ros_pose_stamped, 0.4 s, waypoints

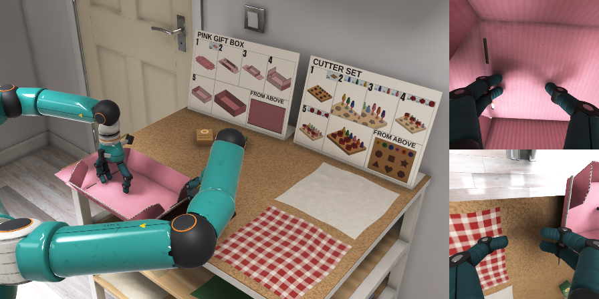R 539 -299 94, 0 29 -96, 0 96 29, 46, tips 0 -32 129, 12 32 130, -12 31 131. L 533 61 18, 0 1 -100, 1 -100 -1, 69, tips 0 44 144, 12 -43 145, -12 -43 145. Base. Camera -197 -973 897, 65 55 -53, 64 -76 0
right_pose: {position: {x: 0.5390, y: -0.2986, z: 0.0938}, orientation: {x: 0.001, y: -0.989, z: -0.148, w: 0.001}}
right_gripper: {position: 0.0463}
right_thumb: {thumb_x: 0.0000, thumb_y: -0.0322, thumb_z: 0.1292}
right_index: {index_x: 0.0115, index_y: 0.0315, index_z: 0.1304}
right_middle: {middle_x: -0.0115, middle_y: 0.0310, middle_z: 0.1309}
left_pose: {position: {x: 0.5335, y: 0.0607, z: 0.0177}, orientation: {x: -1.000, y: -0.005, z: -0.002, w: 0.003}}
left_gripper: {position: 0.0694}
left_thumb: {thumb_x: 0.0000, thumb_y: 0.0435, thumb_z: 0.1441}
left_index: {index_x: 0.0115, index_y: -0.0430, index_z: 0.1451}
left_middle: {middle_x: -0.0115, middle_y: -0.0430, middle_z: 0.1450}
base: {forward: 0.0000, left: 0.0000, turn_left: 0.000}

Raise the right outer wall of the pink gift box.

right_pose: {position: {x: 0.5406, y: -0.2957, z: 0.0726}, orientation: {x: 0.001, y: -0.989, z: -0.148, w: 0.002}}
right_gripper: {position: 0.0460}
right_thumb: {thumb_x: 0.0000, thumb_y: -0.0319, thumb_z: 0.1298}
right_index: {index_x: 0.0115, index_y: 0.0313, index_z: 0.1312}
right_middle: {middle_x: -0.0115, middle_y: 0.0307, middle_z: 0.1309}
left_pose: {position: {x: 0.5334, y: 0.0607, z: 0.0049}, orientation: {x: -1.000, y: -0.005, z: 0.002, w: 0.003}}
left_gripper: {position: 0.0721}
left_thumb: {thumb_x: 0.0000, thumb_y: 0.0471, thumb_z: 0.1449}
left_index: {index_x: 0.0115, index_y: -0.0426, index_z: 0.1457}
left_middle: {middle_x: -0.0115, middle_y: -0.0419, middle_z: 0.1454}
base: {forward: 0.0001, left: 0.0000, turn_left: 0.000}
